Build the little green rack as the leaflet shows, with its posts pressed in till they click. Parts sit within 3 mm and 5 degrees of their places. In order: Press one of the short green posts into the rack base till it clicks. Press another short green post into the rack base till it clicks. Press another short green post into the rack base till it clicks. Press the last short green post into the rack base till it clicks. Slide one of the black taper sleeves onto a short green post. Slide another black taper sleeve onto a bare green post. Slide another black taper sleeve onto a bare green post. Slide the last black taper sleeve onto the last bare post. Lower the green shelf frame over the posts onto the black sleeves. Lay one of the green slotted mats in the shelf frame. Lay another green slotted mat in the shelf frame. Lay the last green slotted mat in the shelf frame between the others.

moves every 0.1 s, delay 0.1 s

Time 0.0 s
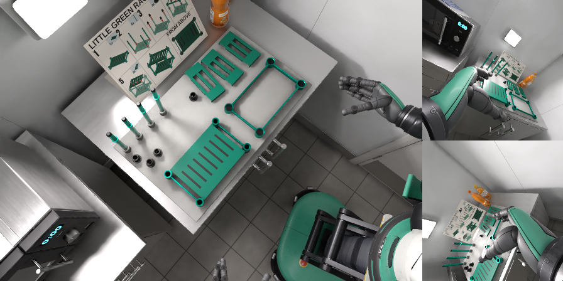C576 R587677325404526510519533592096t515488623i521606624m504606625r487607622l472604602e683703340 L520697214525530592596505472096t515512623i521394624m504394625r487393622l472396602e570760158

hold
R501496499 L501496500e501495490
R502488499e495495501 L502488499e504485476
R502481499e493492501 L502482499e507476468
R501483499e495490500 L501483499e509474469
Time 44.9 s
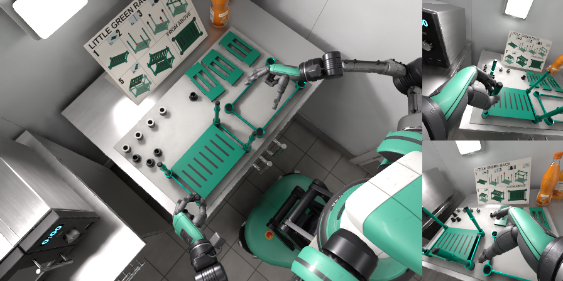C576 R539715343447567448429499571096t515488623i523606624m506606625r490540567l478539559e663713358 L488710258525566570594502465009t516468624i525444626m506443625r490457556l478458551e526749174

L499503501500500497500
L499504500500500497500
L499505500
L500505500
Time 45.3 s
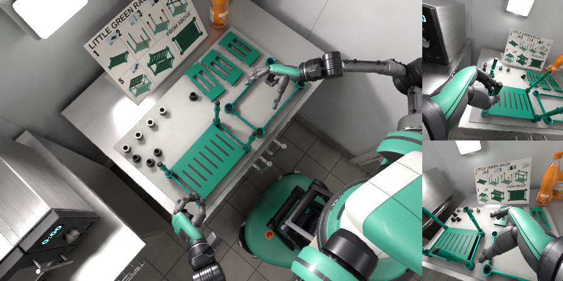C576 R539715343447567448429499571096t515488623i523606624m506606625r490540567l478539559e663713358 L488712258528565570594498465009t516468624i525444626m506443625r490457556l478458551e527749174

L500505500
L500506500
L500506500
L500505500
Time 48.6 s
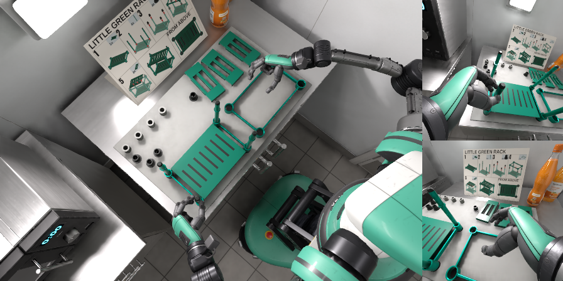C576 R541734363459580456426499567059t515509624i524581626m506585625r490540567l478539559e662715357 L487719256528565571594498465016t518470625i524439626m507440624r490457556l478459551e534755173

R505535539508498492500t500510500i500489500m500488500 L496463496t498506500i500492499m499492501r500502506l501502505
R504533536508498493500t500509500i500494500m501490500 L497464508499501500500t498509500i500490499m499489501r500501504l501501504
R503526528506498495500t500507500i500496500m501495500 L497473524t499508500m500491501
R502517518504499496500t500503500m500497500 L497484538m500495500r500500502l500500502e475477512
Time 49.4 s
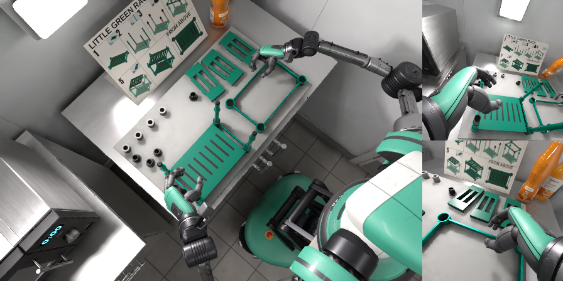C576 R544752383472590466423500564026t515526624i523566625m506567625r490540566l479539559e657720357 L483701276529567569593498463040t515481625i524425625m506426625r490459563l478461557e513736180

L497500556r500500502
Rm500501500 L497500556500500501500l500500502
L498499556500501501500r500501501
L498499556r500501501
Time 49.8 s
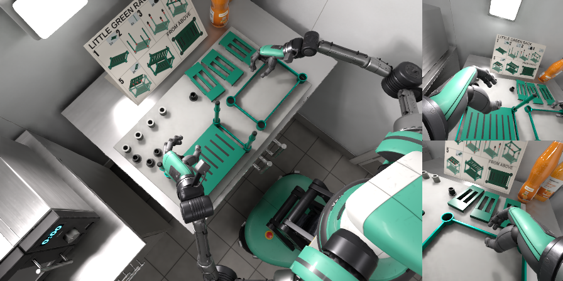C576 R544752383472590466423500564028t515526624i524568625m506568625r490541566l479539559e657720357 L481701299529567568593498463041t515481625i524425625m506426625r490459565l478461559e507732197

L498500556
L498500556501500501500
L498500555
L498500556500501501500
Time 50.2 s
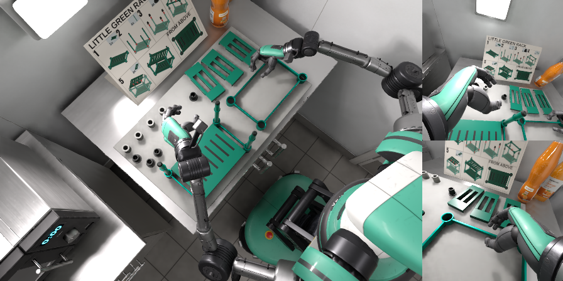C576 R544752383472590466423500564028t515526624i524568625m506568625r490541566l479539559e657720357 L480701322529567568592499462041t515481625i524425625m506426625r490460566l478461560e505727216

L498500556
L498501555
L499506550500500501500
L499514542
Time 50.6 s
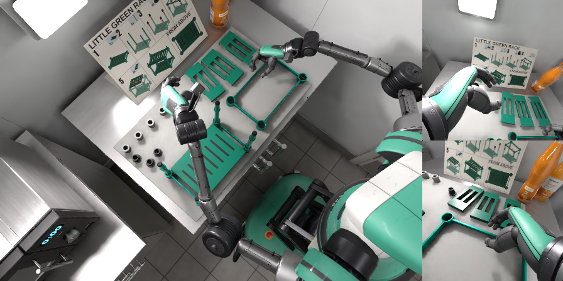C576 R544752383472590466423500564028t515526624i524568625m506568625r490541566l479539559e657720357 L478702344529568567592499461041t515481625i524425625m506426625r490460566l478461560e509720234

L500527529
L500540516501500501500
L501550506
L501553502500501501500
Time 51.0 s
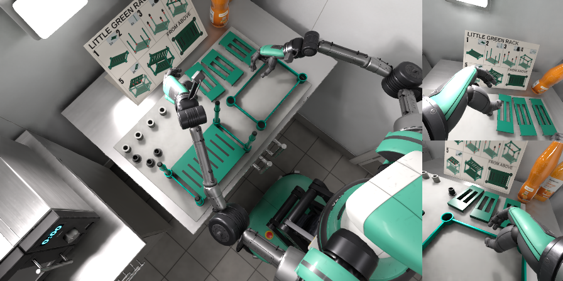C576 R544752383472590466423500564028t515526624i524568625m506568625r490541566l479539559e657720357 L477715355529569567592500460041t515481625i524425625m506426625r490460566l478461560e513720242

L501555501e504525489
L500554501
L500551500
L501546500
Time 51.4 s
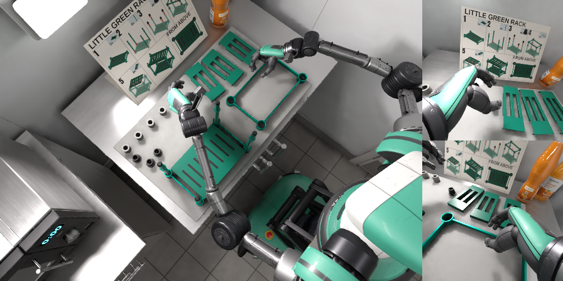C576 R544752383472590466423500564028t515526624i524568625m506568625r490541566l479539559e657720357 L477738355529569566591501459041t515481625i524425625m506426625r490460566l478461560e515731238

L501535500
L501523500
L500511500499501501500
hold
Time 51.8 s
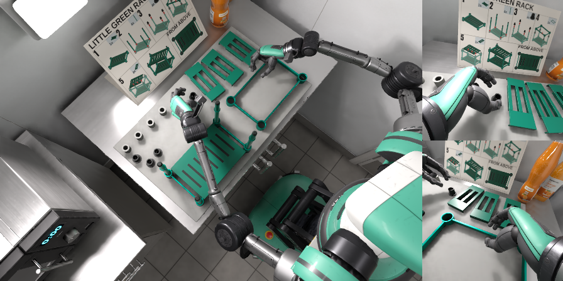C576 R544752383472590466423500564028t515526624i524568625m506568625r490541566l479539559e657720357 L477751355529569566591501459041t515481625i524425625m506426625r490460566l478461560e518737236

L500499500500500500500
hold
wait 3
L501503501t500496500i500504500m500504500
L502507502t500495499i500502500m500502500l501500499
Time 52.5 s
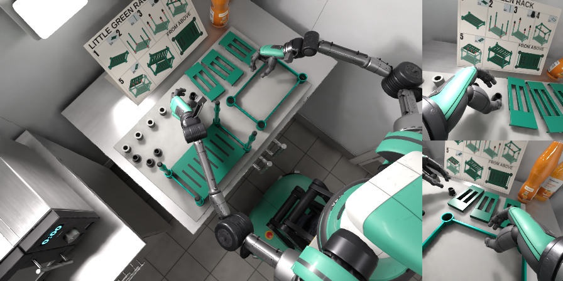C576 R544752383472590466423500564028t515526624i524568625m506568625r490541566l479539559e657720357 L477751355529570566591501459041t515481625i524425625m506426625r490460566l478461560e518737236

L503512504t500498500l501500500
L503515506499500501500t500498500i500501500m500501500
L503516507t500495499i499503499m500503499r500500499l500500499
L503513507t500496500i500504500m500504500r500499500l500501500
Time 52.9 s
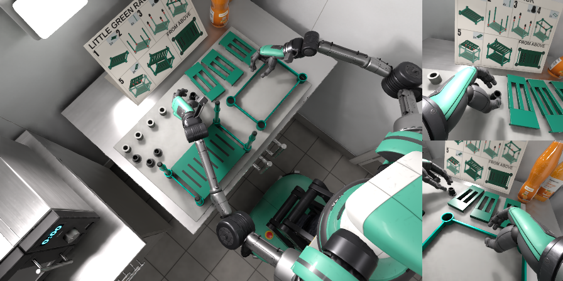C576 R544752383472590466423500564028t515526624i524568625m506568625r490541566l479539559e657720357 L478756357529570565591501459035t515478624i524428625m506428625r490460566l479461560e519738237

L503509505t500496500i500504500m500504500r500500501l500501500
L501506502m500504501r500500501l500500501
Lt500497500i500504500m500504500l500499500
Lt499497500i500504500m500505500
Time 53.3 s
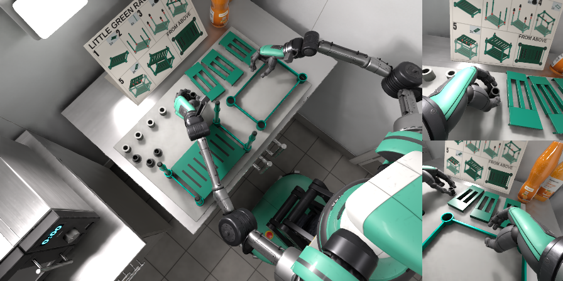C576 R544752383472590466423500564028t515526624i524568625m506568625r490541566l479539559e657720357 L479761359529571565591501459025t516473624i524433625m506433625r490460566l479462560e521738239

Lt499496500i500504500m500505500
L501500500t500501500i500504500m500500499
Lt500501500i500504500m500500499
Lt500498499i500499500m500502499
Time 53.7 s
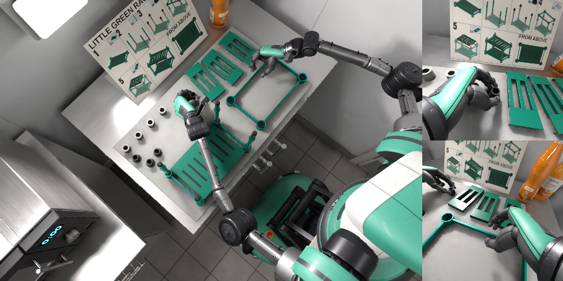C576 R544752383472590466423500564028t515526624i524568625m506568625r490541566l479539559e657720357 L479761359528571565591501459021t515472625i524437625m507435626r490460566l479461560e521738239

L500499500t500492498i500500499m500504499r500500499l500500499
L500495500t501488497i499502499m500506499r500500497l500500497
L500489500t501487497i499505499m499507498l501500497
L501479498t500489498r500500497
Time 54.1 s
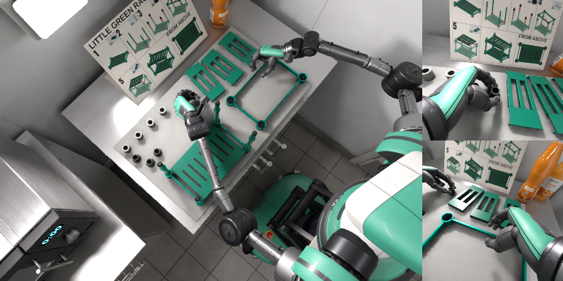C576 R544752383472590466423500564028t515526624i524568625m506568625r490541566l479539559e657720357 L479760359529571565591501459019t516470624i524437625m507436625r490460565l478461558e521738239

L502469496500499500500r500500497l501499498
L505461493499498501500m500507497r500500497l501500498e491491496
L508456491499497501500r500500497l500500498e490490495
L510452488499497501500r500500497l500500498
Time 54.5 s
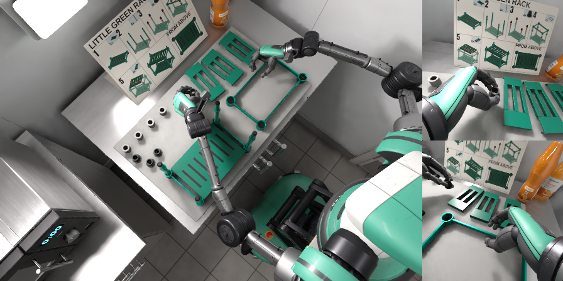C576 R544752383472590466423500564028t515526624i524568625m506568625r490541566l479539559e657720357 L480749358527571565592501460018t515470624i524437625m506437625r490460561l479460555e519736238

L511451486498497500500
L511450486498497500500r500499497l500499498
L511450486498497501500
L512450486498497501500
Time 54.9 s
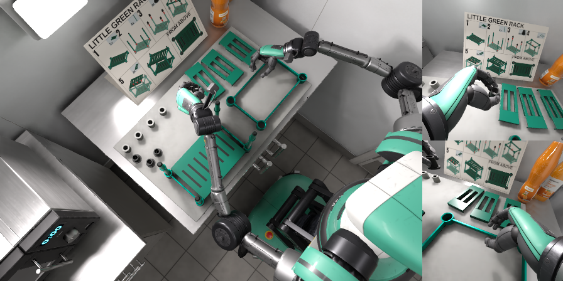C576 R544752383472590466423500564028t515526624i524568625m506568625r490541566l479539559e657720357 L485728352523572565594501465018t515470625i524437625m506437625r490460558l479460553e515731237

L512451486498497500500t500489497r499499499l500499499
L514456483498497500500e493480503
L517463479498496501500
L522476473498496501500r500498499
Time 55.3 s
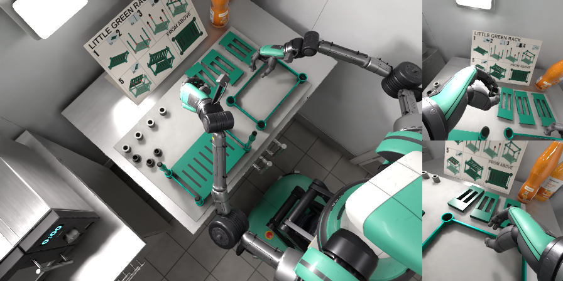C576 R544752383472590466423500564028t515526624i524568625m506568625r490541566l479539559e657720357 L490708346520574564595501470018t515470625i524437625m506437625r490459557l478458551e513724239

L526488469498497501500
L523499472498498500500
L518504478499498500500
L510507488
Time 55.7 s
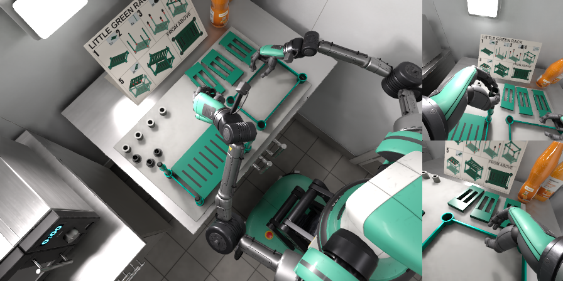C576 R544752383472590466423500564028t515526624i524568625m506568625r490541566l479539559e657720357 L499701335515576564597502475018t515470625i524437625m506437625r490457556l478458551e511724235

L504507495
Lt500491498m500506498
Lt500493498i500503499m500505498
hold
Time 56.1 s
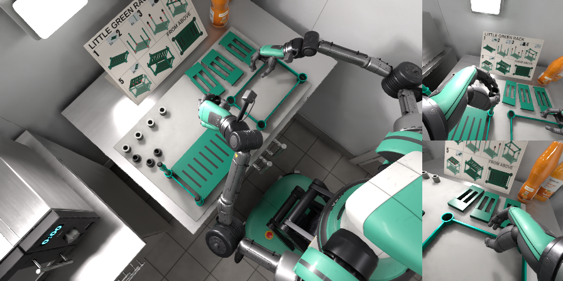C576 R544752383472590466423500564028t515526624i524568625m506568625r490541566l479539559e657720357 L502704331514576564597502476018t515470625i524437625m506437625r490457556l478458551e511727233

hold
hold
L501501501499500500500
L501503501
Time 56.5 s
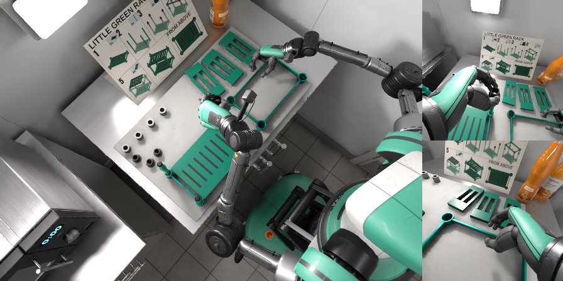C576 R544752383472590466423500564028t515526624i524568625m506568625r490541566l479539559e657720357 L502704332515576563597502475018t515471624i524438625m506437625r490457556l478458551e511727233

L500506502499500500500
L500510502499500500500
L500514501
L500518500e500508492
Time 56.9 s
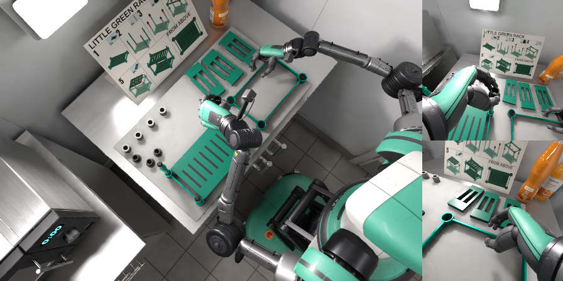C576 R544752383472590466423500564028t515526624i524568625m506568625r490541566l479539559e657720357 L502707332515577562597501475018t515471624i524438625m506437625r490457556l478458551e511728233

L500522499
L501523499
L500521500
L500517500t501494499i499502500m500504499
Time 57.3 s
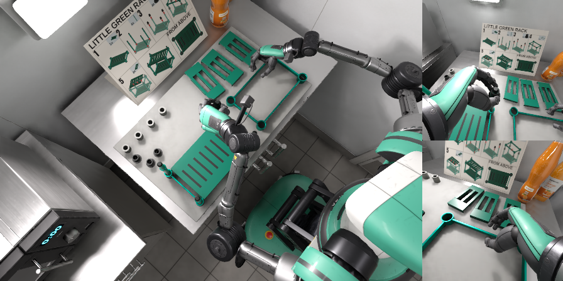C576 R544752383472590466423500564028t515526624i524568625m506568625r490541566l479539559e657720357 L502716332515577562597501475018t515471624i524438625m506437625r490457556l478458551e512732229

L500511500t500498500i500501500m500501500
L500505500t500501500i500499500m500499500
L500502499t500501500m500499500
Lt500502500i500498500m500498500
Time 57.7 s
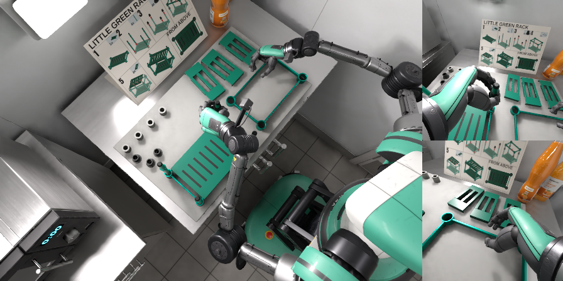C576 R544752383472590466423500564028t515526624i524568625m506568625r490541566l479539559e657720357 L502720332515577562597501475021t515472625i524437625m507436626r490457556l478458551e513735228

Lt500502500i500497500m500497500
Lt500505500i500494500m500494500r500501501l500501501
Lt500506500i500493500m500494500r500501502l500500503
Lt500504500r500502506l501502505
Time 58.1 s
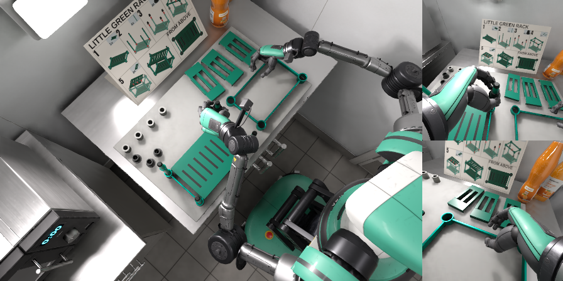C576 R544752383472590466423500564028t515526624i524568625m506568625r490541566l479539559e657720357 L502721332515577562597501475029t515476625i524432625m507431626r490458557l478459552e513735227

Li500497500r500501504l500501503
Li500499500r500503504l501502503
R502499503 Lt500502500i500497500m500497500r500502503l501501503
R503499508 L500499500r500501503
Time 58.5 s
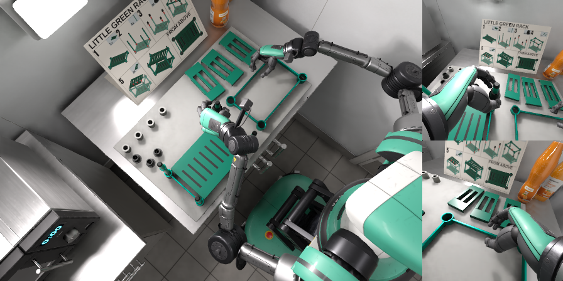C576 R544752383472590466423500564028t515526624i524568625m506568625r490541566l479539559e657720357 L502721332515577562597501475036t515479625i524428625m507428626r490461562l478461557e513735227

R505500512 L500495497
R505499514 L499490493r500499501l500500501
R505499513501501500500 L497482488r500499501l500500501
R504499510 L494476483r500499501
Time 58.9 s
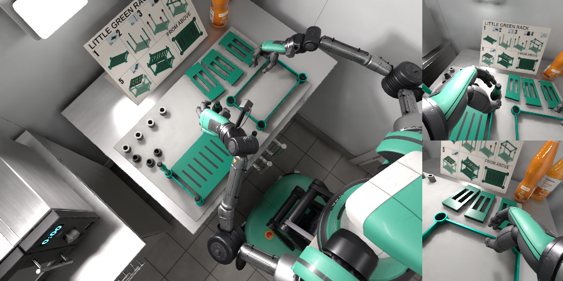C576 R546752388472590466423500564028t515526624i524568625m506568625r490541566l479539559e657719357 L502718330515577562597501475040t515480625i524425625m507425626r490460565l479461559e512735227

R502500506 L487475478r500500501
L478479476501499500500r500500501e489491484
L467486474502498500500
L458492472502498499500
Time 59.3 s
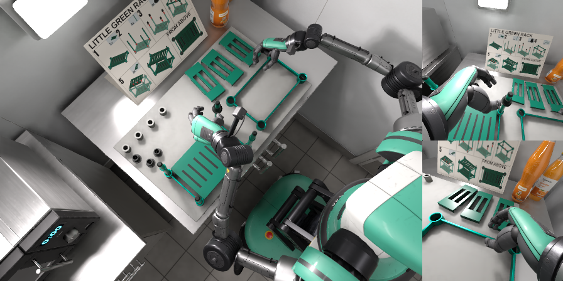C576 R546752390472590467424500565028t515526624i524568625m506568625r490541566l479539559e656720357 L495708321514576563597502477040t515480625i524425625m507425626r490460566l479461559e509731223

L453495470502498499500
L451496470503498500500
L451496471503498500500
L452497471503497499500
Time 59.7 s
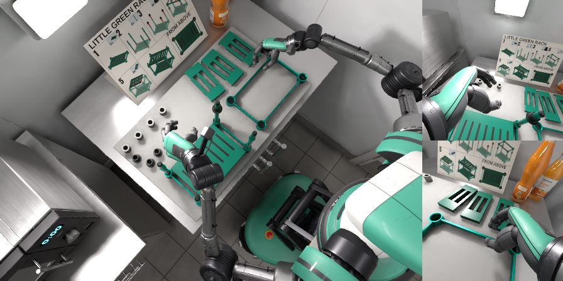C576 R546752390472590467424500565028t515526624i524568625m506568625r490541566l479539559e657720357 L475706308513574566598502479040t515480625i524425625m507425626r490460566l479461559e506731212

L452496471503497500500e497495478
L452497471503498500500
L453498471503498500500
L456503473503497499500
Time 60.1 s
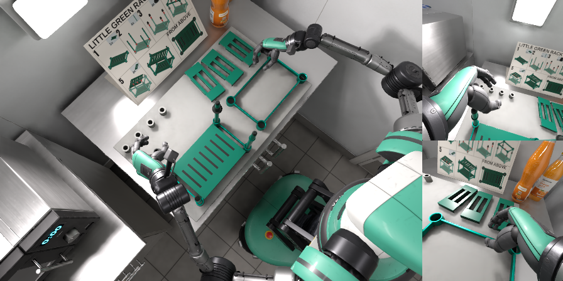C576 R546752390472590467424500565028t515526624i524568625m506568625r490541566l479539559e657719357 L455705296511571570598502482040t515480625i524425625m507425626r490460566l479461559e505729203

L466514480503497499500
L478529487503497500500
R501499500 L490543493503497500500
L497552497503497500500
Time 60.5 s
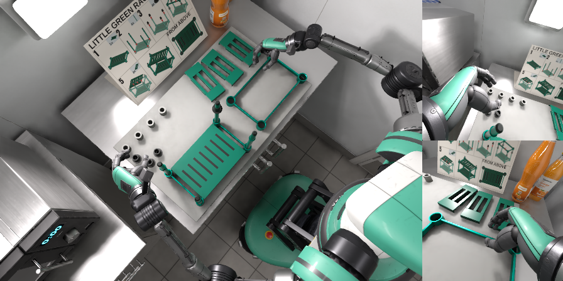C576 R546752390472590467424500565028t515526624i524568625m506568625r490541566l479539559e657719357 L442713288509568573599502486040t515480625i524425625m507425626r490460566l479461559e506732198

L500556499503497499500
L501557500503497499500
R500500500 L501555500503498499500e518522487
L500552500503498500500
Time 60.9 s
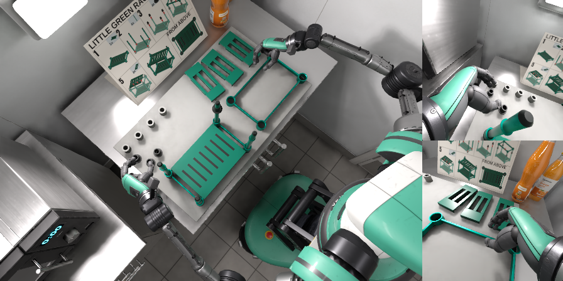C576 R546752390472590467424500565028t515526624i524568625m506568625r490541566l479539559e657719357 L442737288507564576600501490040t515480625i524425625m507425626r490460566l479461559e514743192

L500540500502498500500
L501526500
L501512499
L500504500
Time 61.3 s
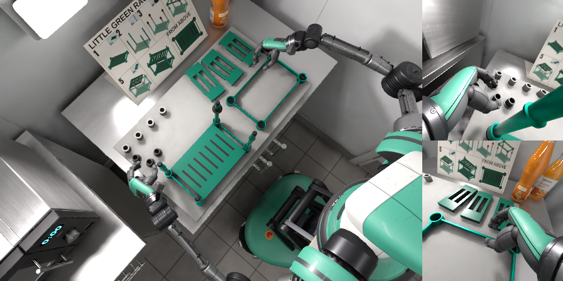C576 R546752390472590467424500565028t515526624i524568625m506568625r490541566l479539559e657719357 L442752288505563578600501492040t515480625i524425625m507425626r490460566l479461559e520749189

hold
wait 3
L501499500
hold
hold
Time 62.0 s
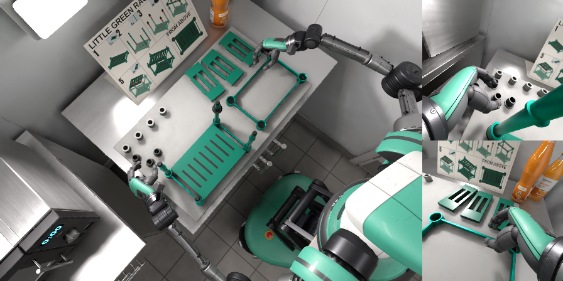C576 R546752390472590467424500565028t515526624i524568625m506568625r490541566l479539559e657719357 L442752288505563578600501492040t515480625i524425625m507425626r490460566l479461559e520750189

L500503502t500497500i500502500m500503500
L500506503t501497499i500501500m500502499
L501511506501499500500t501492499i499503500m500504499r500500499l500500499
L501514508t500499500i499500500m500501500r500499500l501500500
L501515508t500497500i500502500m500502500
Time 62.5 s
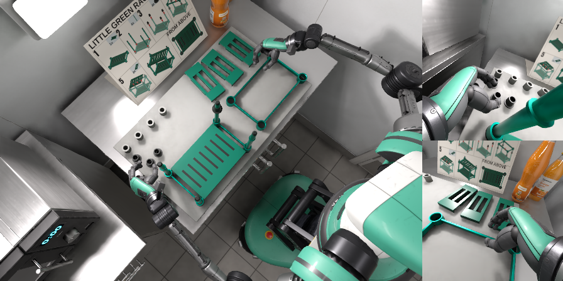C576 R546752390472590467424500565028t515526624i524568625m506568625r490541566l479539559e657719357 L442755289505562578600501492034t515476624i524427625m507428625r490460566l479461559e521751190

L501512507t499500500r500500501l500500501
L501509505t500496500i500505500m500505500
L500505504i500505500
L500502502t500496500i500505500m500505500
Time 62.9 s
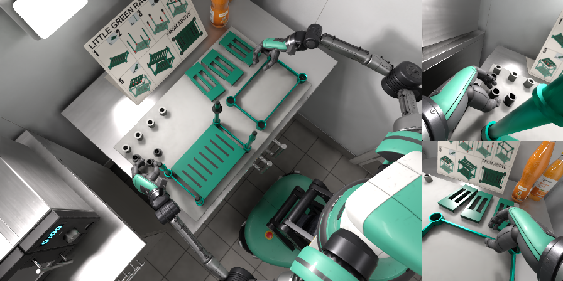C576 R546752390472590467424500565028t515526624i524568625m506568625r490541566l479539559e657719357 L442760292505562578600501493029t515474624i524430625m507431625r490460566l479461560e522752192

Lt500496500i500505500m500505500
Lt500496500i500505500m500502500
Lt500501500i500505500m499500500
Lt500498499i500501499m500502499
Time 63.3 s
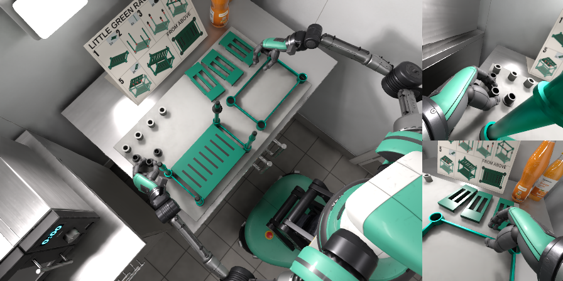C576 R546752390472590467424500565028t515526624i524568625m506568625r490541566l479539559e657719357 L442761293505562578600502493021t515471625i524436626m507435626r490460566l478461560e522752193

Lt500493498i500502499m500504499r500500499l500500499
Lt501488497i499503499m500506498r500500497l501500497
hold
L500497500t500492498m499505498r500500497l501499497
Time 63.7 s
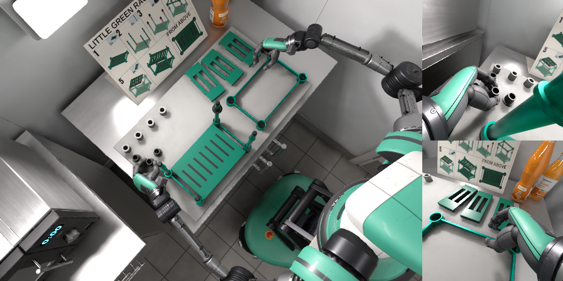C576 R546752390472590467424500565028t515526624i524568625m506568625r490541566l479539559e657719357 L442761293505562578600502493020t516470624i524436625m507435626r490460565l479461559e522752193

L500492500r500500497l501500497
L500482499r500500497l500500498
L501471496499499500500m500504499r500500497l500500498
L503460492
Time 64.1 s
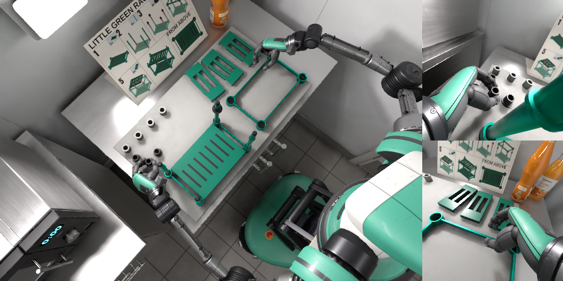C576 R546752390472590467424500565028t515526624i524568625m506568625r490541566l479539559e657719357 L442757293505562578600501493019t515470624i523436625m506436625r490460561l479461555e521752193

L505453488499498500500r500499497l500499498
L507449484498497500500
L508448482498496500500t501491498i500505498m500505498l500499498e487483492
L508447481498496500500t501490497i500506498r499499499
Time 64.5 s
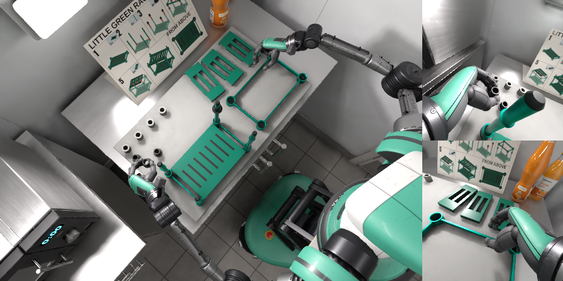C576 R546752390472590467424500565028t515526624i524568625m506568625r490541566l479539559e657719357 L444739288502563577600501496019t515470624i523436625m506436625r491459558l479460553e518747191

L508447481498496500500t501489497r499499499l500499499
L508447481497496500500i499505499m500505498l500499499
L509448482497496500500r500499499
L513455488498496500500
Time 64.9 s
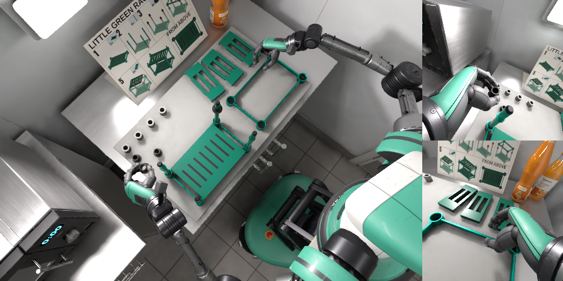C576 R546752390472590467424500565028t515526624i524568625m506568625r490541566l479539559e657720357 L447717280497566575600501503018t515470624i524437625m506436625r490458557l478459551e512739189

L520466499498497500500
L525480509498497500500
L526494514498497500500t500491498i499504499r500499499
L520503513t500492498m500504499
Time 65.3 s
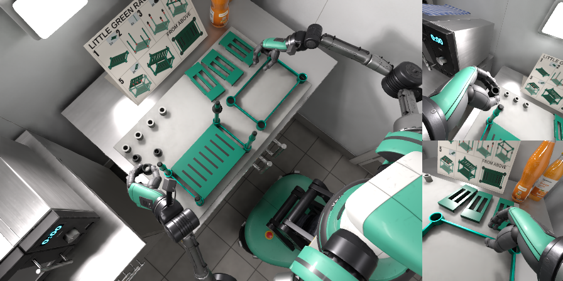C576 R546752390472590467424500565028t515526624i524568625m506568625r490541566l479539559e657720357 L455702278493568573600502508018t515470624i524437625m506436625r490458556l478458551e507733192

L511506508t500493498
L503505503
Lt501493498
hold
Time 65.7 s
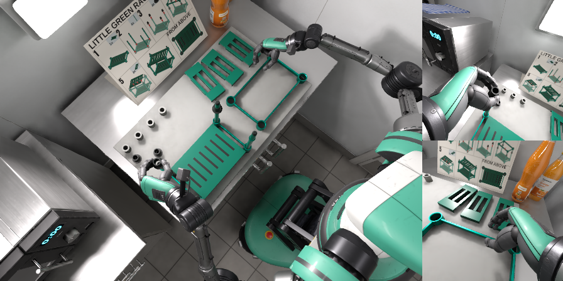C576 R546752390472590467424500565028t515526624i524568625m506568625r490541566l479539559e657720357 L460703282492569572600502510019t515470624i523437625m507436625r490457556l478458551e508734194

hold
L501501500501500500500
L501504500502500501500
L501507499502500502500
